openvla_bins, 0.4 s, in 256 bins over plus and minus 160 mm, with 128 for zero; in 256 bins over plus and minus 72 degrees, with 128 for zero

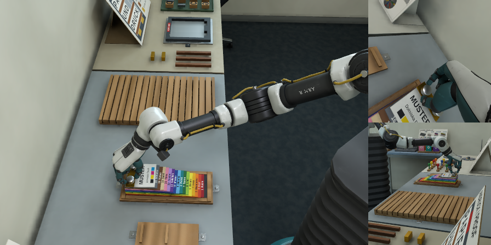R -171 177 1150, 0 67 74, -89 34 -31, 16, tips 15 25 125, 16 67 125, 7 45 70, -10 41 62, -22 41 56. Base. Camera 1853, 0 -68 -74

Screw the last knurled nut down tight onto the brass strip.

128 128 128 128 128 128 5 120 136 128 135 120 128 128 128 128 128 128 128 128 128 128 128 128 128
